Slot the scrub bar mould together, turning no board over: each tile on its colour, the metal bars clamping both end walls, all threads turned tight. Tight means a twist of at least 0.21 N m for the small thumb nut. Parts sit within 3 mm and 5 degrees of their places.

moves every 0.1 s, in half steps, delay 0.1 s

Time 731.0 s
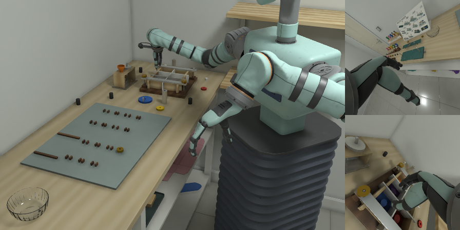C528 R484672703500600495512505599040t513513604i520565605m505565605e551648665 L526615430500600500590500543081t513510603i518411604m503410605e616590419

R491496436500462500500e523508501
R490496437499462502500
R490498437497464500500
R488498436497464500500
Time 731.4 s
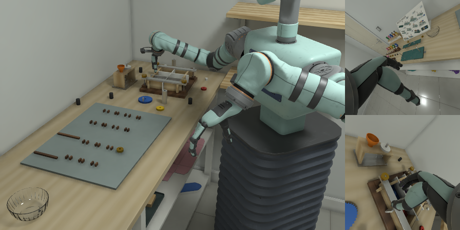C528 R481671690501600496487504599040t513513604i520565605m505565605e555649665 L526615430500600500590500543081t513510603i518411604m503410605e616590419

R487498437499462502500
R488498439499462502500
R490496437499464502500
R490496437499464502500
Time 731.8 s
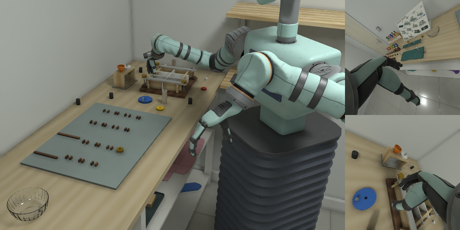C528 R478671674501600496456504590040t513513604i520565605m505565605e558651664 L526615430500600500590500543081t513510603i518411604m503410605e616590419

R488498439499464502500
R490498437497464500500
R490498437497464500500
R488496439499462502500
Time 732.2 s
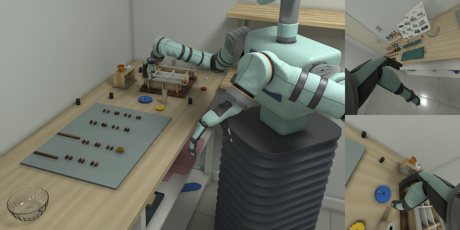C528 R475672660502600496433505574040t513513604i520565605m505565605e558652664 L526615430500600500590500543081t513510603i518411604m503410605e616590419

R488496439499462502500
R490496437499464502500
R490498437499464502500
R488496439499462502500
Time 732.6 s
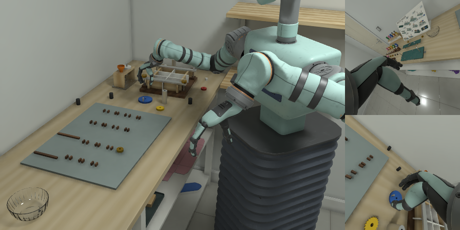C528 R473671648503600497416504555040t513513604i520565605m505565605e557652663 L526615430500600500590500543081t513510603i518411604m503410605e616590419

R488496439499464502500
R490498437499464502500
R490498437499464502500
R488496439499462502500
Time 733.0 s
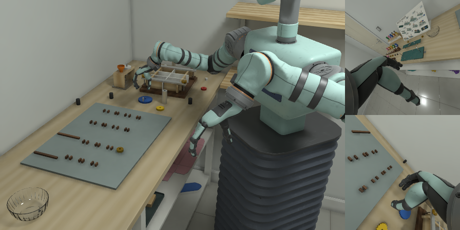C528 R469672632503600498403503526040t513513604i520565605m505565605e552652662 L526615430500600500590500543081t513510603i518411604m503410605e616590419

R488496439500462500500
R490498437500464500500
R490498437499464502500
R490496440499464502500e471508481
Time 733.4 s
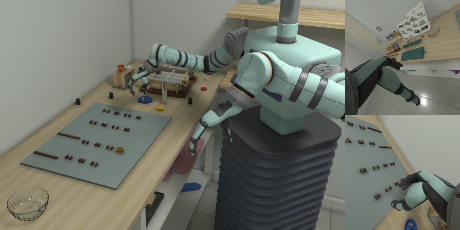C528 R467672618503600499400503497040t513513604i520565605m505565605e546652659 L526615430500600500590500543081t513510603i518411604m503410605e617590419

R490496440499464502500
R490496437497462500500
R490496437497462500500
R488496439499464502500
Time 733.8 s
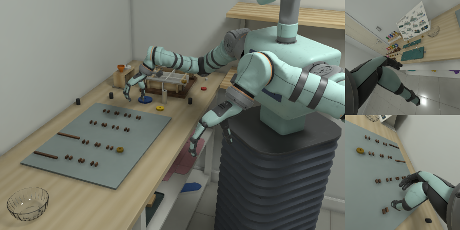C528 R464672604503600499405503469040t513513604i520565605m505565605e539653655 L526615430500600500590500543081t513510603i518411604m503410605e617590419

R488496439499464502500
R490496437499464502500e464508468
R490496437499464502500
R490498437499464502500
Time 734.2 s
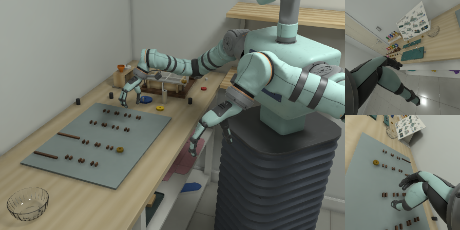C528 R461671590502600500417502444040t513513604i520565605m505565605e530654649 L526615430500600500590500543081t513510603i518411604m503410605e617590419

R490498437499462502500
R490496440499462502500
R490496440499464502500
R488496439499464502500e463502451
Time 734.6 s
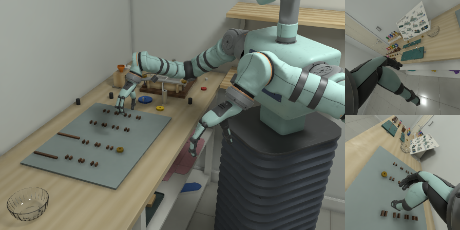C528 R458672576501600500437501423040t513513604i520565605m505565605e521653641 L526615430500600500590500543081t513510603i518411604m503410605e617590419

R490498437499464502500e464502447
R491500438500464500500e464500447
R490506440499464502500
R488516439499464502500
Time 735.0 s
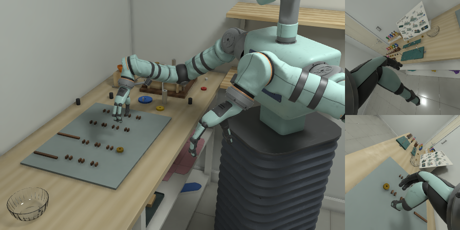C528 R455673562501600500461501408040t513513604i520565605m505565605e513653629 L526615430500600500590500543081t513510603i518411604m503410605e617590419

R490538446499468502500
R493556455499474502500
R496554473500484503500
R502542491
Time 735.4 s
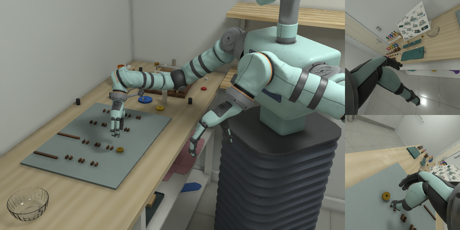C528 R453684552500600500480500402040t513513604i520565605m505565605e511656619 L526615429500600500590500543081t513510603i518411604m503410605e617590419

R504522501
R503506503
R500498503500500500500
hold
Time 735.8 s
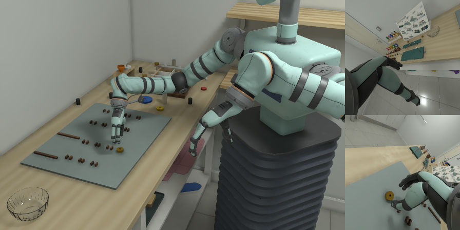C528 R453687552500600500480500402040t513513604i520565605m505565605e512657618 L526615430500600500590500543081t513510603i518411604m503410605e617590419

hold
R502496501
hold
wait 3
R503514497
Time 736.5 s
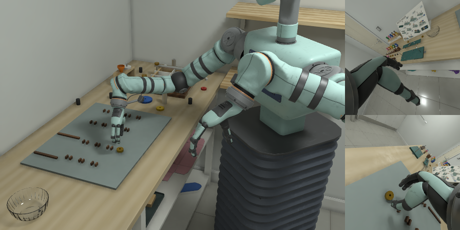C528 R453687552500600501480501402040t513513604i520565605m505565605e512657618 L526615430500600500590500543081t513510603i518411604m503410605e617590419

R504532493
R502542494
R503542497497500500500
R503534500
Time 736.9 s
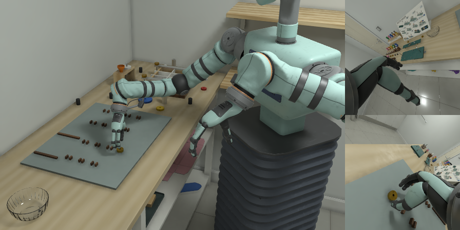C528 R453695551500600500480500402040t513513604i520565605m505565605e514660616 L526615429500600500590500543081t513510603i518411604m503410605e617590419

R503522503
R503508503
R502500501
hold
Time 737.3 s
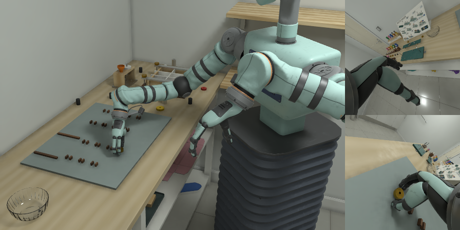C528 R454699551500600499480499402040t513513604i520565605m505565605e515661615 L526615430500600500590500543081t513510603i518411604m503410605e617590419

hold
Rt500503500i500498500m500497500
R502496501t500505500i500495500m500495500
Rm500495500
Rt500504500i500496500m500495500
Rt500504500i500496500m500495500
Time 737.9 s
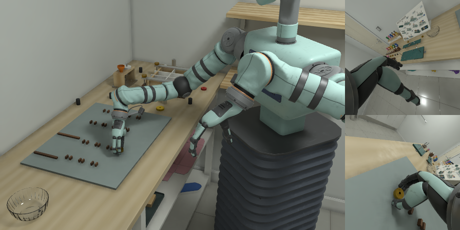C528 R454699550500600499480499402031t513517604i520561605m505561605e515661615 L526615430500600500590500543081t513510603i518411604m503410605e617590419

Ri500496500m500495500
Rt500504500i500496500m500495500
Rt500504500i500496500m500495500
Rt500499500i500496500m500499500
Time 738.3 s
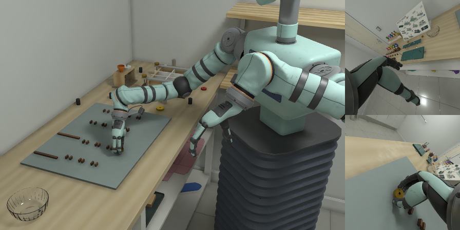C528 R454699550500600499480499402023t513520604i520557605m505555606e515661615 L526615429500600500590500543081t513510603i518411604m503410605e617590419

Rt500501500i500501500m500499499
Rt501511498i499496499m500495498
Rt502522493i499492497m499490496
Rt503527490i498488496m499487495
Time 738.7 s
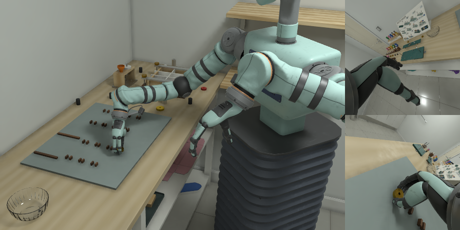C528 R454699551500600499480500402021t513521604i520556605m506554605e515661615 L526615429500600500590500543081t513510603i518411604m503410605e617590419

Ri498488496
Rt502525491i498486496m500487495
hold
hold
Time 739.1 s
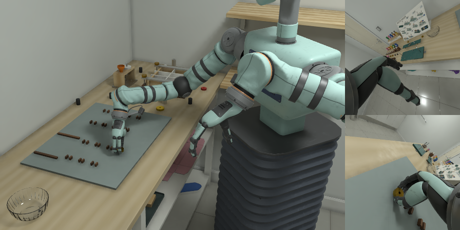C528 R454699550500600499480499402018t513523604i520555605m505553605e515661615 L526615430500600500590500543081t513510603i518411604m503410605e617590419

R502480501e497498495
R502460501
R504436508
R509418518500504500500
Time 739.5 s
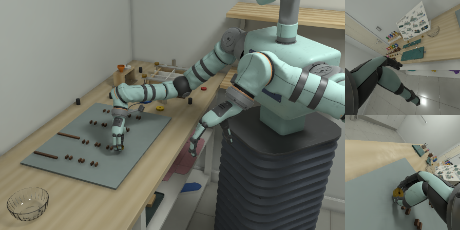C528 R454695550500600499480499402018t513523604i520555605m506553605e515660615 L526615429500600500590500543081t513510603i518411604m503410605e617590419

R518416538500510500500
R527428561500514500500
R538452580500520500500e531494575
R543476592500522497500e550502580
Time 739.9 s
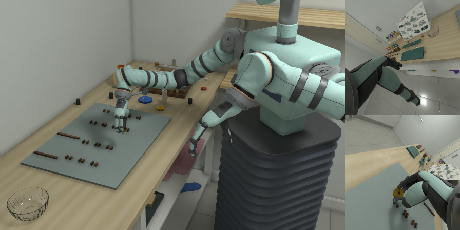C528 R457678558499600500474499404018t513523604i520555605m506553605e514656627 L526615429500600500590500543081t513510603i518411604m503410605e617590419

R544490598500524497500
R545496599501524498500
R545500599500524500500
R544500598500524500500e580498563
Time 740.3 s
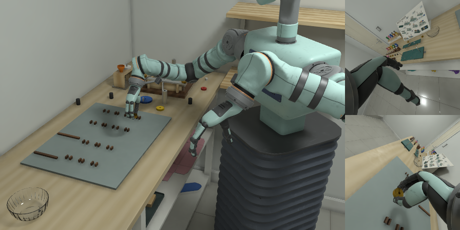C528 R468675582499600500455499411018t513523604i520555605m506553605e532655649 L526615430500600500590500543081t513510603i518411604m503410605e617590419

R545498597501524498500e582496555
R545498599501526498500e586492550
R545500599501526498500e588492544
R545500599501524498500e589492537
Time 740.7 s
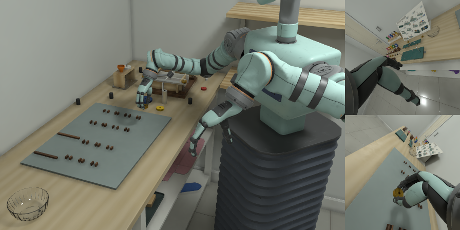C528 R477675603499600499439499421018t513523604i520555605m506553605e551654660 L526615430500600500590500543081t513510603i518411604m503410605e617590419

R545498599500524500500e591490528
R545498599500526500500e590490520
R545500599501526498500e585490513
R546500598501524498500e580490506
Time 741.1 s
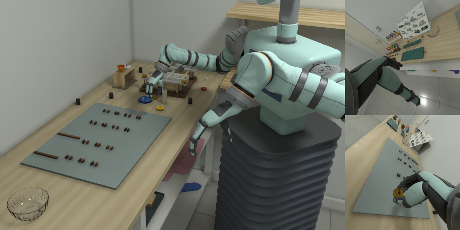C528 R487675625499600499425499434018t513523604i520555605m506553605e571652665 L526615430500600500590500543081t513510603i518411604m503410605e616590419

R545498599501524498500e577490501
R545498599500526500500
R547500601500526500500
R547500601503526500500
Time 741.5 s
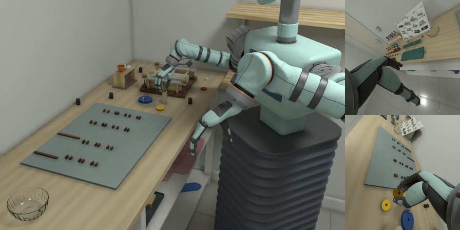C528 R496675646499600499414499449018t513523604i520555605m506553605e587650664 L526615430500600500590500543081t513510603i518411604m503410605e616590419

R545498599503526500500
R546498598501524498500e544492490
R546498598501524498500
R545498599500526500500
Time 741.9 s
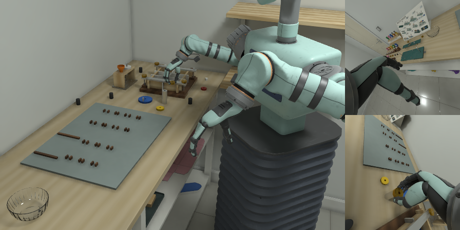C528 R506675667499600499406499466017t513523604i520555605m506552605e597647662 L526615430500600500590500543081t513510603i518411604m503410605e616590419

R545498599500526500500
R546498598503524500500
R546500598503524500500e511494499
R545500597501526498500e504496501
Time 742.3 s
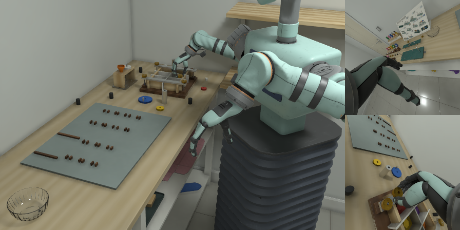C528 R514675686499600499402499481017t513523604i520555605m506551605e601645662 L526615430500600500590500543081t513510603i518411604m503410605e616590419

R545498597500526500500
R544498598502526501500
R545498599503526500500
R546498595501524498500
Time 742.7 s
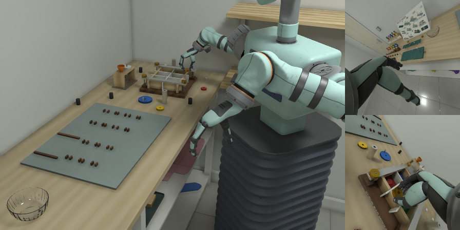C528 R525675710499600499400499503017t513523604i520555605m506551605e601642664 L526615430500600500590500543081t513510603i518411604m503410605e616590419

R539500584501522498500
R532502571503518500500
R522508546503512500500
R512512523501508498500
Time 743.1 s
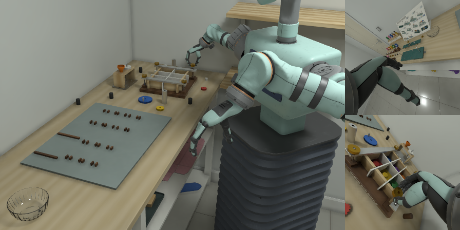C528 R533676728499600499402499517017t513523604i520555605m506551605e597640667 L526615430500600500590500543081t513510603i518411604m503410605e616590419

R506508508
hold
hold
hold
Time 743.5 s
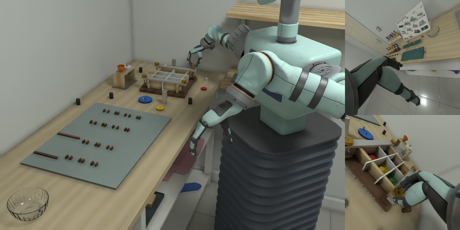C528 R534678729499600499402499520017t513523604i520555605m506551605e597640667 L526615430500600500590500543081t513510603i518411604m503410605e616590419

Rt504525490i498486494m499490495
hold
hold
hold
R501500506
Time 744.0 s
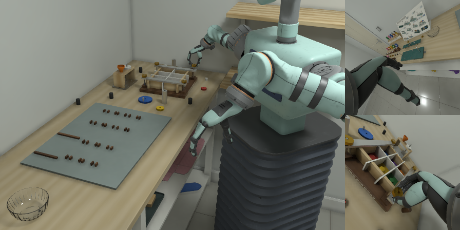C528 R534678729499600500402499520017t514524604i520555605m505551605e597640667 L526615430500600500590500543081t513510603i518411604m503410605e616590419

R501502511497500500500
R501500508
hold
hold
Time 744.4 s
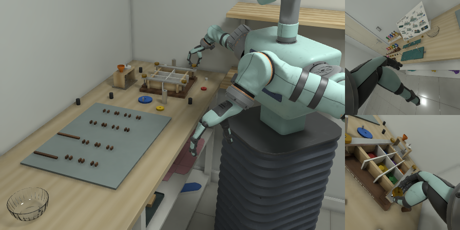C528 R534679731499600498402500520017t514524604i520555605m505551605e595639668 L526615430500600500590500543081t513510603i518411604m503410605e616590419

hold
hold
hold
Rt502524490m500491496
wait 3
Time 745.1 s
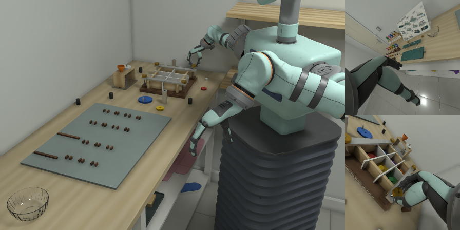C528 R534679731499600498402500520017t514523604i520555605m506551605e595639668 L526615430500600500590500543081t513510603i518411604m503410605e616590419

R500498500
R502498501498500499500
R502498501
R501500498
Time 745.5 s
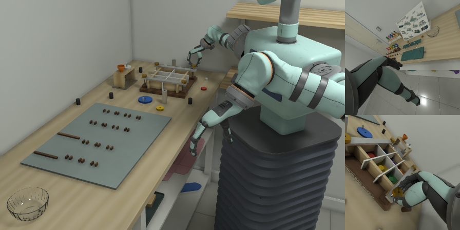C528 R534679731500600498402500520017t514523604i521555605m506551605e595639669 L526615430500600500590500543081t513510603i518411604m503410605e616590419

R500500497
R501500498
R501502498
hold
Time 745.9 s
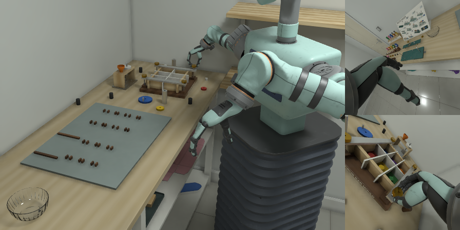C528 R534680731500600498402500520017t514523604i521555605m506551605e594640668 L526615430500600500590500543081t513510603i518411604m503410605e616590419

R500498500
hold
hold
hold
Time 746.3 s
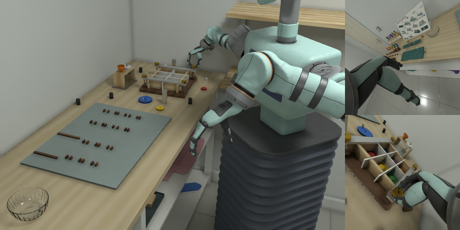C528 R534680731500600498402500520017t513523604i521555605m506551605e594640668 L526615430500600500590500543081t513510603i518411604m503410605e616590419

hold
hold
R501498498
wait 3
R500498497
R500502497
R501506498501500498500
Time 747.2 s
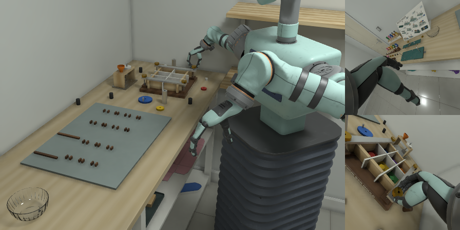C528 R534681731500600498402500520017t513523604i521555605m506552605e594640668 L526615430500600500590500543081t513510603i518411604m503410605e616590419

R501506498
R501502498
hold
R501498498
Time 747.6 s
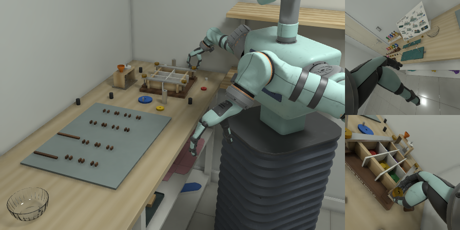C528 R534682731500600498402501520017t513523604i521555605m506552605e594641668 L526615430500600500590500543081t513510603i518411604m503410605e616590419

hold
hold
R501496498500516500500t501513496i499492498m499495498e508510491
R501496498501536498500t501500500i500499500m500499500
R501496498501562498500t501500500i499500500m500499500
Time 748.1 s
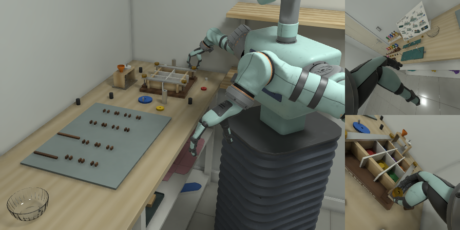C528 R534682731501600498405501533019t512522604i521555605m505552605e596642666 L526615430500600500590500543081t513510603i518411604m503410605e616590419

R501496498501584498500t501501500i499500500e532512480
R501496498500592500500m500499500
R500496497500594500500i500499500e499522486
R498498499501594498500t501505499i499500500
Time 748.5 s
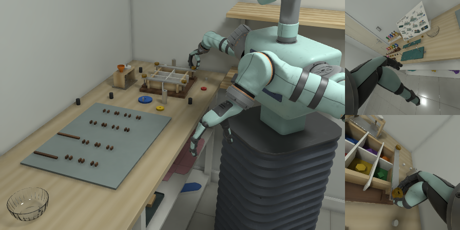C528 R534682731500600498447502585021t512520604i520556605m506553606e600645662 L526615430500600500590500543081t513510603i518411604m503410605e616590419

R497498500501594498500t501509498i499498499m499496498
R497496500501596498500t502513497i499496499m499494497
R497496500500596497500t504514497
R497496500500588497500t505516497i500496500m500494498
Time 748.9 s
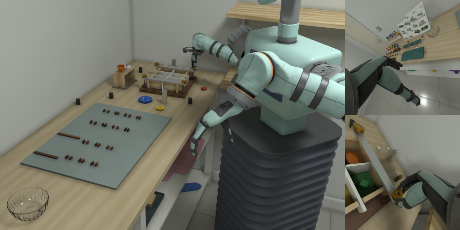C528 R534682731500600498516502599020t510521604i519554604m505552605e588652662 L526615430500600500590500543081t513510603i518411604m503410605e616590419

R496496502500576497500i500497499
R496496502500546497500t506515496m500495498
R497498503500516497500t506512497i500499499m500496498
Rt506508498i500499500m500497498
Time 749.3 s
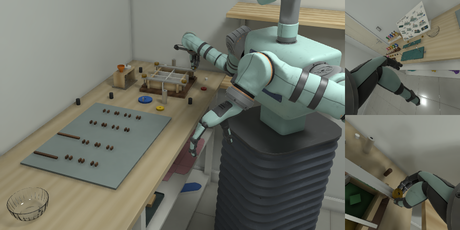C528 R534682731500600499550501586019t510521604i520555604m505552605e576656662 L526615430500600500590500543081t513510603i518411604m503410605e616590419

R499496502t506507499i500500501m500497499
hold
Ri500499500
R499498502500496500500t504506499m500498499
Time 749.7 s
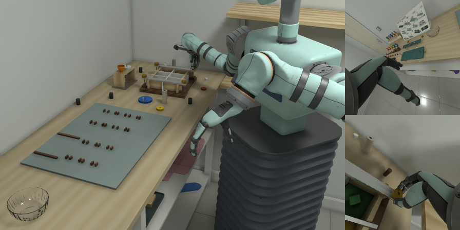C528 R534682731501600499550501586021t511521605i520555605m505552605e576656662 L526615430500600500590500543081t513510603i518411604m503410605e616590419

R496498499499482502500t501502500i500500499m500499500
R495498496497464500500t500499500i500501500m500501500
R495498496497438500500t500498500i500502500m500501500
R497498497499414502500t500497499i500502500m500502499
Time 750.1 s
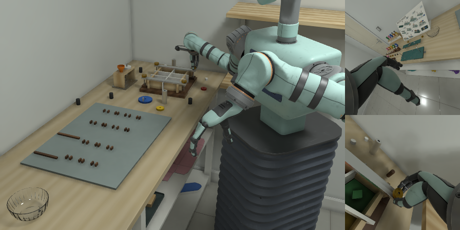C528 R534682730501600499525501597023t511520605i520557605m505555606e585653662 L526615430500600500590500543081t513510603i518411604m503410605e616590419

R498498499497406503500t500497500i500502500m500501499
R500496497497404503500t500496500i500503500m500502499
R500496497499404504500t500498500m500502499
R500496500499404504500m501501500e530472504
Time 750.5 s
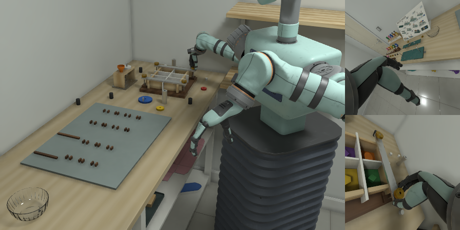C528 R533682730501600498454502589030t511516604i520560605m505559605e600645663 L526615430500600500590500543081t513510603i518411604m503410605e616590419

R500496500499404502500
R500496500499404502500e487484515
R502498501500404503500m500499500
R500498500500404503500
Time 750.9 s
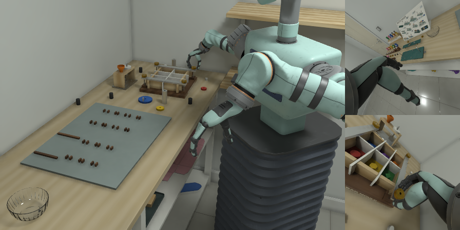C528 R534682730501600498406502535031t511516604i520561605m506559605e598641666 L526615430500600500590500543081t513510603i518411604m503410605e616590419

R498496499499404502500
R498496499499406502500
R500496500499418502500t501500500m500502500
R500496500499434502500t501501500
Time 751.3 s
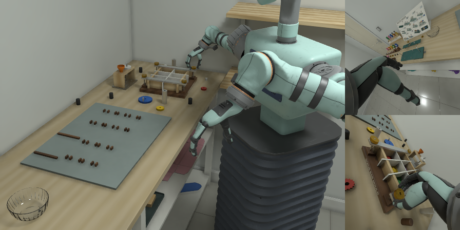C528 R534682730500600498403500474030t511517604i520561605m506558605e585636673 L526615430500600500590500543081t513510603i518411604m503410605e616590419

R500496497500462500500
Rt501501500
R501496498501498498500
hold
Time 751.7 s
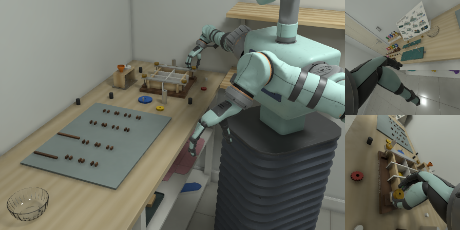C528 R533682730500600498412499452031t512517604i520561605m506560605e572629677 L526615430500600500590500543081t513510603i518411604m503410605e616590419

R503496500
Rt500502500i500498500m500497500
R500496500500502500500t500505500i500495500m500495500
R499496502500508500500
